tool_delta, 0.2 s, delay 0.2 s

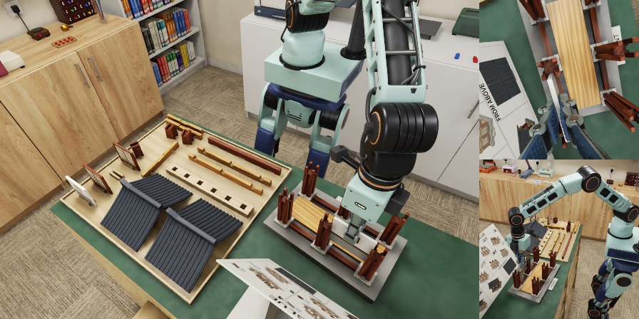R 199 545 302, 0 100 1, 66 0 75, 5. Base. Camera 691, -4 72 69, 100 6 0

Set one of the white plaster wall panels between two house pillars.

R500501535500500500496 B500500500
